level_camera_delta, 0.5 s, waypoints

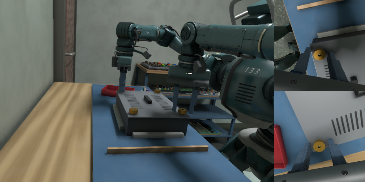R -40 181 764, 0 100 1, 10 1 -99, 37. L 153 179 565, 0 100 0, -98 0 20, 37. Base. Camera 272, 2 24 97, 100 -10 0

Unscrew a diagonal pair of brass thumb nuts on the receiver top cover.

R500500500500631501500 L500501500500631500500 B500500500
